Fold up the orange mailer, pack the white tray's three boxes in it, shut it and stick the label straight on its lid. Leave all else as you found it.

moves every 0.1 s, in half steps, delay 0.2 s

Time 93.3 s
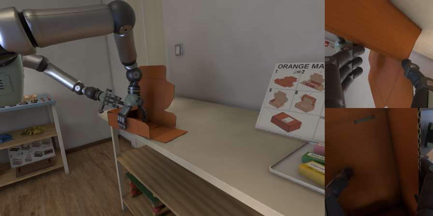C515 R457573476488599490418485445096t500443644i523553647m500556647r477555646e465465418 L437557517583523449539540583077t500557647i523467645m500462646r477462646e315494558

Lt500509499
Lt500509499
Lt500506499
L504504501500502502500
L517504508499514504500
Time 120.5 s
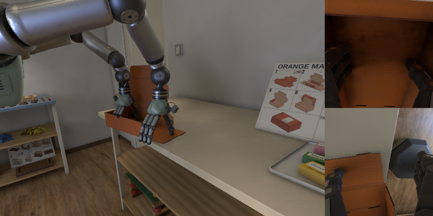C515 R488573433490599490430486430126t500424644i523574647m500574647r477574646e476464380 L447575496499600500571501571099t500559645i523442646m500442646r477442646e392461523

R498510502 Lm500502501r500502501
Li500502501
Rt500501500 L496520499r500503501
R498512502 L496514499
R494514499495500505500 L498510500500502498500i500502501m500503501r500503501
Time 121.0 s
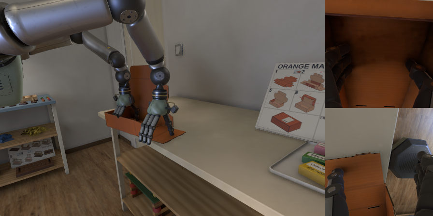C515 R488573433490599490430486430126t500424645i523574647m500574647r477574646e476464380 L447575496499600500571501571099t500559645i523442646m500442646r477442646e392461523

R481514491495506505500 L498508502500508498500
R466512483495514507500 L500508502502514498500t500499500i500502501r500503501
R455510476495518507500 L498508502502518498500
R449506473495518507500t500508503 L497508504502520498500i500504501
R451506475495518507500t500511505 L497508506502518498500i500505501
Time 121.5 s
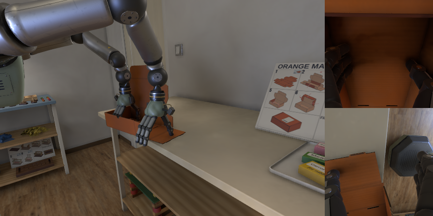C515 R484574431489599491425486435126t500417641i523574647m500574647r477574646e477465377 L448575496499600500575501566100t500559645i523441647m500442646r477442647e392461523

R460506481495514505500t500513505 L499510504502514498500i500503501m500503501r500503501e501516504
R476506487495508505500t500514506 L499514504502508498500t500496501e499522510
Rt500516506 L497518504t500492501i500505501m500505501r500505501e501522506
Rt500516507 Lt500487501i500508501m500508501r500508501
Rt500517507 Lt500483501i500510501m500510501r500510501
